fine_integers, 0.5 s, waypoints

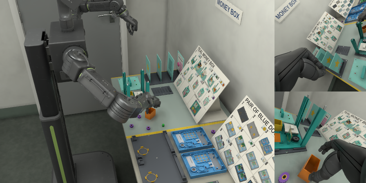R 445 -119 61, 2 24 -97, 74 64 18, 63, tips 12 1 105, 20 77 105, 5 77 105, -8 34 55, -18 33 50. L 426 327 318, 1 0 -100, -88 48 0, 0, tips 11 -33 104, 16 -40 105, 5 -37 59, -8 -34 52, -18 -33 47. Base. Camera 130 -1380 1092, 15 80 -58, 98 -20 -2
44500,-11949,6145,-12395,-27720,-3543,6343,1221,120,10450,2012,7705,10524,547,7741,10509,-843,3382,5521,-1829,3292,4968,42611,32727,31791,-15988,26965,-18,0,1060,-3257,10400,1623,-4033,10473,524,-3669,5868,-810,-3437,5220,-1772,-3303,4729,0,0,0

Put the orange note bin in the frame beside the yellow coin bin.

44303,-11573,3940,-12495,-27699,-3578,6363,1224,106,10448,2009,7722,10522,544,7757,10510,-843,3382,5526,-1811,3293,4978,42629,32708,31789,-15983,26958,-23,0,1163,-3570,10354,1624,-4160,10474,523,-3670,5858,-814,-3443,5200,-1750,-3304,4726,0,0,1
